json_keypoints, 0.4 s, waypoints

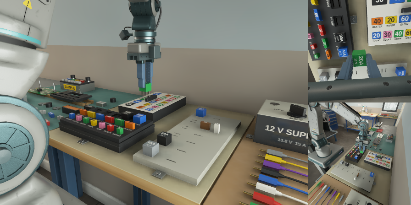R 506 95 146, 0 0 -100, 100 1 0, 27. Base. Camera -12 -294 275, 79 54 -29, 57 -82 0
{"arm": {"points": [506.2, 95.2, 265.6, 482.5, 94.7, 145.6, 529.1, 95.0, 145.5]}, "base": [0.0, 0.0, 0.000]}

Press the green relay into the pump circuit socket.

{"arm": {"points": [458.6, 160.5, 227.7, 447.9, 160.3, 107.7, 467.9, 160.4, 107.6]}}
